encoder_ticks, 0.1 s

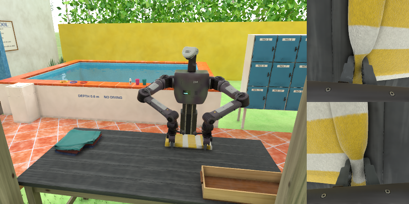R joints 80 31 -110 97 -72 1 65, 377 -131 17, -24 -1 -97, 97 0 -24, 21. L joints 80 31 -110 97 -72 1 66, 376 128 17, -24 0 -97, -97 -1 24, 13. Torso joints 763. Base. Camera 1828 -47 898, -93 -15 -34, -16 99 -1
2961,2404,795,3150,1228,2061,2788,21,2958,2405,800,3151,1228,2063,2793,13,763,0,0,2048

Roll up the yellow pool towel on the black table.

2962,2406,795,3153,1230,2058,2788,18,2958,2405,799,3151,1230,2058,2794,11,763,0,0,2048
